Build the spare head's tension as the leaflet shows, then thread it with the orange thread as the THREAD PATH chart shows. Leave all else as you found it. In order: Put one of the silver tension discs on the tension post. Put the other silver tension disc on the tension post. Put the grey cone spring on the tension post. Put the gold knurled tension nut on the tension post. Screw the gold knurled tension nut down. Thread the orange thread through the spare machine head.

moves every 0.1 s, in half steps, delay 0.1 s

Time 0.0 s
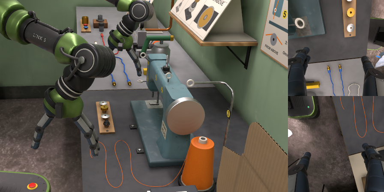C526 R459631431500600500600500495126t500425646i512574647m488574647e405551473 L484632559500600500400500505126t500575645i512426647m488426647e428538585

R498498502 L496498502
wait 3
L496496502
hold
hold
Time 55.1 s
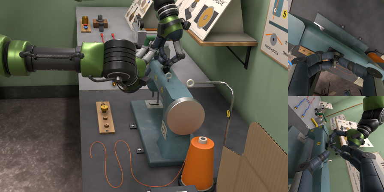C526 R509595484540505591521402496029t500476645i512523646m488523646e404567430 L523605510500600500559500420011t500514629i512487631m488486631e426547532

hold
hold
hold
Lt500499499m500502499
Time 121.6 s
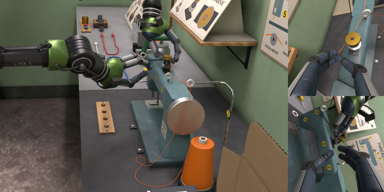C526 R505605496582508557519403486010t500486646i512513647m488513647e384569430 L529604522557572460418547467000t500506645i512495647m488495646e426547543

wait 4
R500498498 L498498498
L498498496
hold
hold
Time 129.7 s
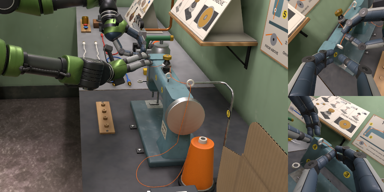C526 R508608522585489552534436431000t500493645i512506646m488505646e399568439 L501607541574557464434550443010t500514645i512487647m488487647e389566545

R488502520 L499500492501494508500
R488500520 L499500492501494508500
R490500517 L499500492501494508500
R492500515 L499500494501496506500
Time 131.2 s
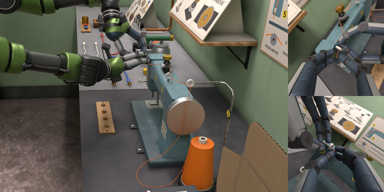C526 R505609528585489552533436431000t500493645i512506646m488505646e400567441 L502607539571563469434545440003t500511645i512491647m488491647e390566545

Lt500496501i500505500m500506500
Lt500496501i500505500
Lt500495500
Lt500497499i500502499m500503499
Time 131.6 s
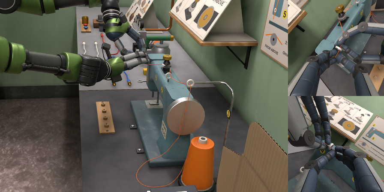C526 R505609528585489552533436431000t500493645i512506646m488505646e400567441 L502607539571563469434545440000t500507646i512495647m488496647e390566545

Lt500497499i500503499m500504499
hold
Lt500498499
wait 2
R498496498
R500496496t500497500i500503500m500503500 Lt500497499
R499494494t500494501i500506501m500507501
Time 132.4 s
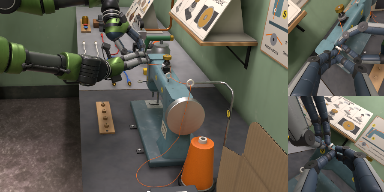C526 R505608528585489552533435431000t500492645i512507646m488506646e400568441 L502607539571563469434545440000t500507646i512496647m488497647e390566545

R499494490t500493501i500507501m500507501
R490496485m500505500
R479498478
R462502472
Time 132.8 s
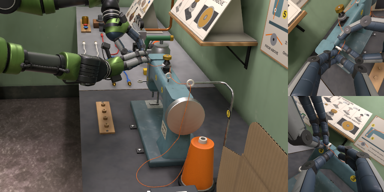C526 R504608526585489552533436431009t500486646i512513647m488512646e398568439 L502608539571563469434545440000t500507646i512496647m488497647e390566545

R450504472498498498500m500501500 L496498500
R450508484487494494500 L493498511
R460510501476488487500 L489502524498500500500
R474512515468484484500 L480516535490496503500
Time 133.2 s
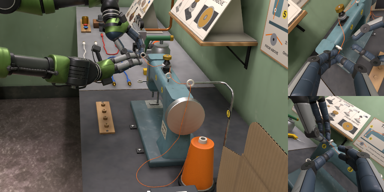C526 R497609523583490555533430437010t500486646i512513647m488513646e391569435 L501607541571563469434545440000t500507646i512496647m488497647e390566545

R483514524464482484500 L473532544484492504500
R489514528462482483500 L466544549478488505500
R489512528462482483500 L462548549476488505500
R489512528462480483500 L462548547474488505500
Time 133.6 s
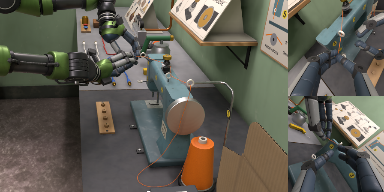C526 R494612528576495565531415457010t500486646i512513647m488513646e392569436 L496614549571561465436536432000t500507646i512496647m488497647e387566547

R489512526462480483500 L461550545474486505500
R489512528462482483500 L461550545475486507500
R489512528462482483500 L462550547475486507500
R489512528462482485500 L462550547475488507500
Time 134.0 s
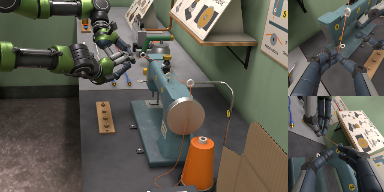C526 R492615534567504575524404484010t500486646i512513647m488513646e394569438 L489624558572558461442520421000t500507646i512496647m488497647e386566550

R491512527462482485500 L463550545474488505500
R491512527462482483500 L467542538478490505500
R491512527462482483500 L474532532482490504500
R489512526462482483500 L480522521488494503500
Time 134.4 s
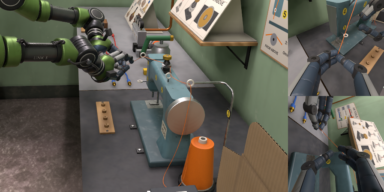C526 R491618538560514579516401506010t500486646i512513647m488513646e397568441 L484631564573554459446509416000t500507646i512496647m488497647e388565555

R489510528464482482500 L489512511
R489510528464482482500 L495504505
R489510528462482485500
R494512529464482484500
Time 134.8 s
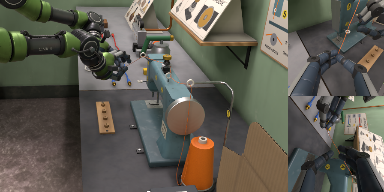C526 R489620543553526580503404529010t500486646i512513647m488513646e400567445 L483632566573554458447506416000t500507646i512496647m488497647e389565556

R496512533466484486500
R504512536476488489500
R510512535
R514510529
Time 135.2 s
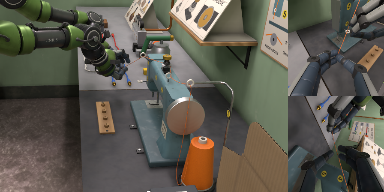C526 R489623549549535580494410543010t500486646i512513647m488513646e404565451 L483632566573554458447506416000t500507646i512496647m488497647e389565556

R511506523
R508502513
R503500506
R500500502
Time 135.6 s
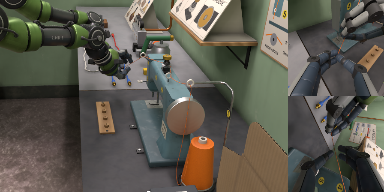C526 R491624553549535580494410544010t500486646i512513647m488513646e407563455 L483632566573554458447506416000t500507646i512496647m488497647e389565556

hold
hold
hold
hold
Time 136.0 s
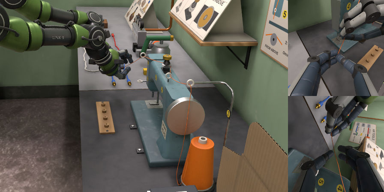C526 R491624553549535580494410544010t500486646i512513647m488513646e407563455 L483632566573554458447506416000t500507646i512496647m488497647e389565556

hold
hold
R500498496 L500498496
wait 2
R498498496
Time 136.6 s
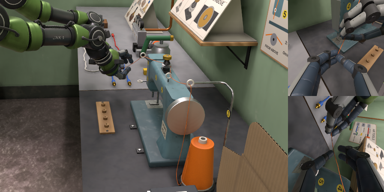C526 R492624553549535580494410544010t500486646i512513647m488513646e407563455 L483632565573554458447506416000t500507646i512496647m488497647e389565556

hold
hold
hold
hold
R499498494
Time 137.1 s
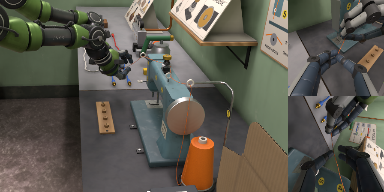C526 R491624553549536580494410544010t500486646i512513647m488513646e407563455 L483632565573554458447506416000t500507646i512496647m488497647e389565556

R499500492
R499500490
hold
hold
